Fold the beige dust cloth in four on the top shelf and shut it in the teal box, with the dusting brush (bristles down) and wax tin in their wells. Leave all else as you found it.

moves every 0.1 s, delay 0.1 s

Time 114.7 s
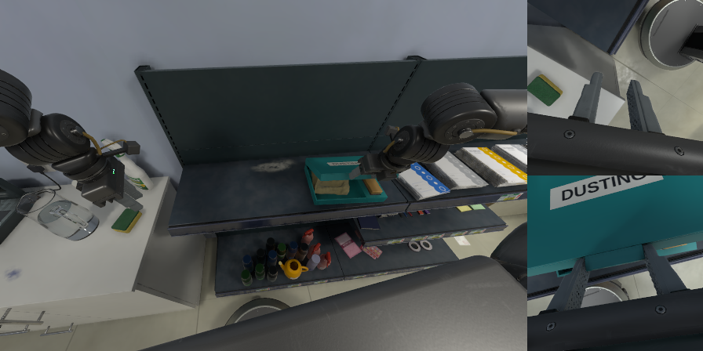C549 R582613345497592538600501506064e639533303 L417600314513599506545500410030e362519271 E487549

R501526488
R501523491499500499500
R501521493
R501519494
R501516495
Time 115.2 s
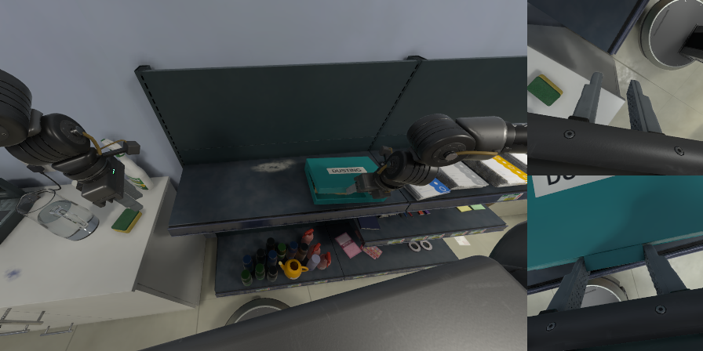C549 R582625341498592538600500506064e640540304 L417600314513599506545500410030e362519271 E487549

R500513496
R500511497
R500509498
R500508498
R500506498
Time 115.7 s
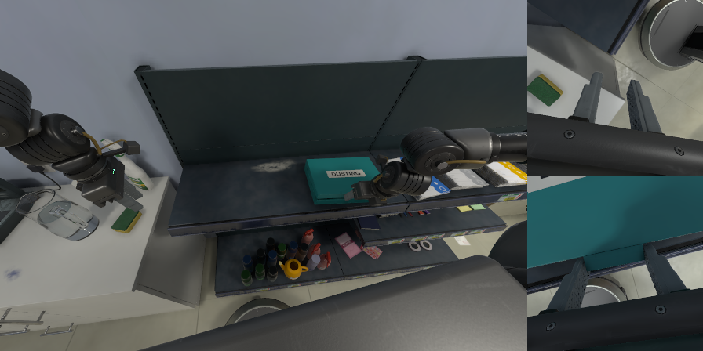C549 R582630340498592539600500506064e640543305 L417600314513599506545500410030e362519271 E487549

hold
hold
R500502499498500500513
R500501499
R500500500
R500497500
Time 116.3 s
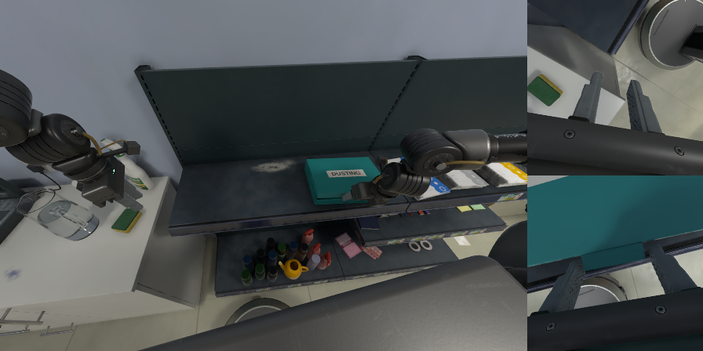C549 R582631339498593537600500506077e639542305 L417600314513599506545500410030e362519271 E487549

R500492499
R500487499
R500484501
R499485505
R499491513
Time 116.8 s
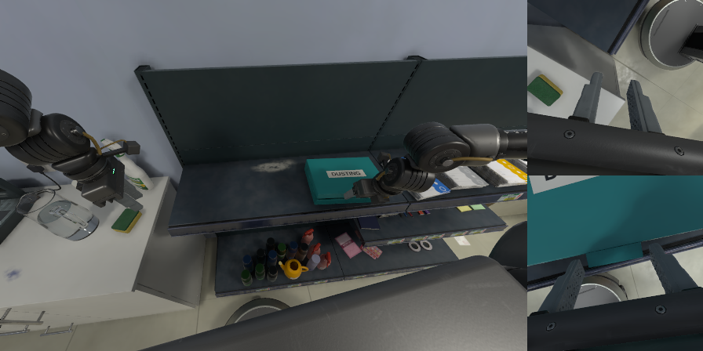C549 R582625339498593537600500506077e640540304 L417600314513599506545500410030e362519271 E487549

R499498519
R500504517
R500508511
R500509505
R500508501
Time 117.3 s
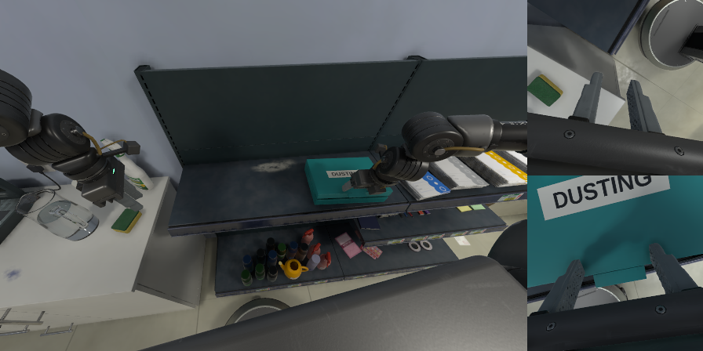C549 R582626346498593537600500506077e638540306 L417600314513599506545500410030e362519270 E487549

R500509500
R500512500
R500514500
R500515500
hold
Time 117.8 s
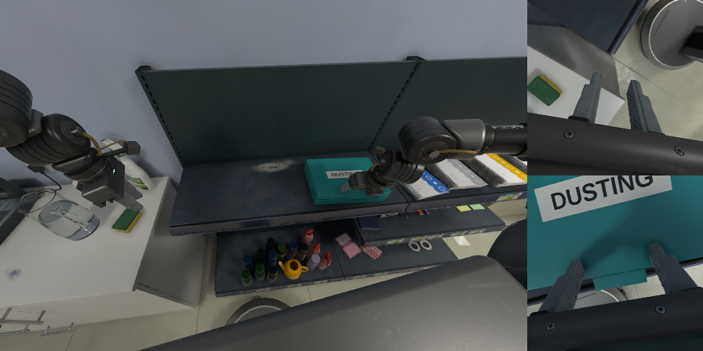C549 R582628347498592538600500506076e639542307 L417600314513599506545500410030e362519271 E487549

hold
hold
R500506501499500500503
R501501501499500500503
R500500501499500500503
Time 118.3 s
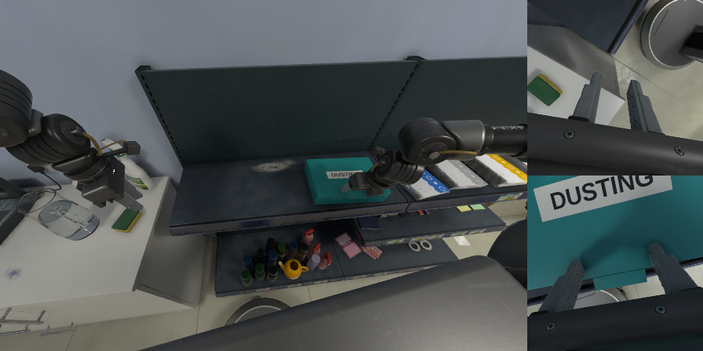C549 R582628346498593538600500506077e639542307 L417600314513599506545500410030e362519271 E487549

R500499501
R500493499
R500485499
R502479498500497500500
R504476497500493500500
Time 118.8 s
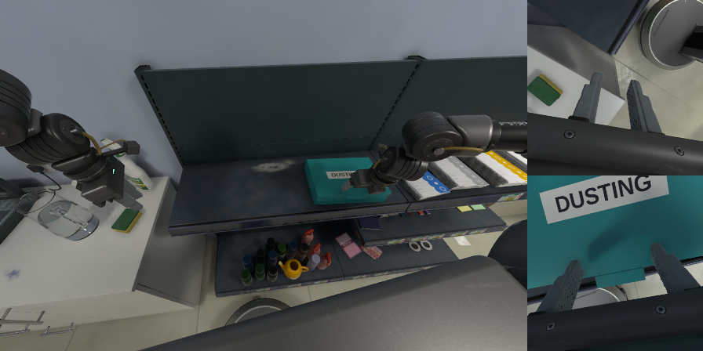C549 R582623346497593537600500507079e640540305 L417600314513599506545500410030e362519271 E487549

R506477495500489500500
R508477493500486500500
R509477492500484500500
R509475492500483500500
R508477492500484499500
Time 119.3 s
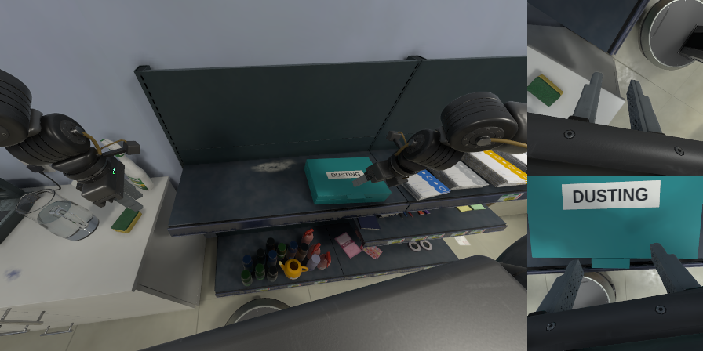C549 R586610343488593536595500533079e648542291 L417600314513599506545500410030e362519271 E487549

R507481494500487499500
R505487496500490500500
R504491497500493500500
hold
hold
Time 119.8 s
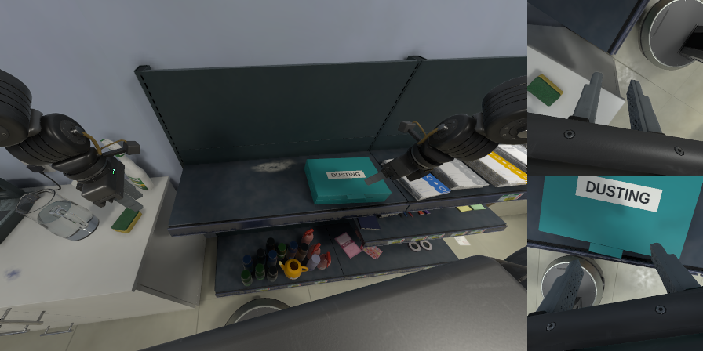C549 R589603341482593533588500548079e651544285 L417600314513599506545500410030e362519271 E487549

hold
hold
hold
hold
hold
hold
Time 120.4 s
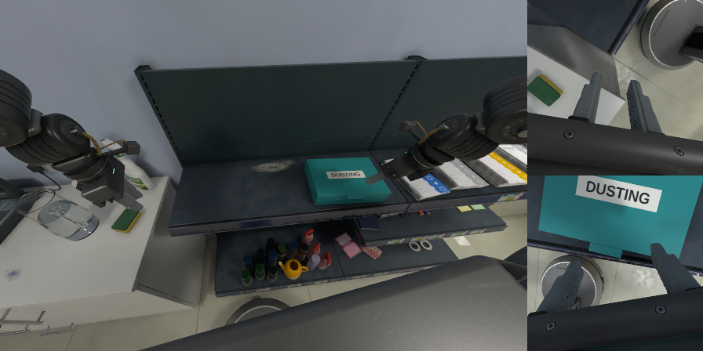C549 R589603341483593533588499547079e651544285 L417600314513599506545500410030e362519271 E487549

hold
hold
hold
hold
hold
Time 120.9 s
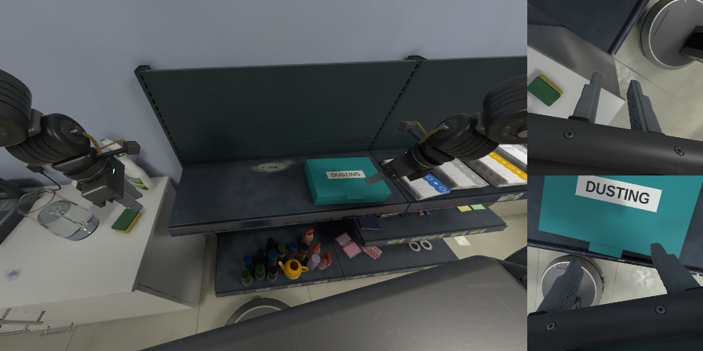C549 R589603341483593533588499547079e651544285 L417600314513599506545500410030e362519271 E487549

done
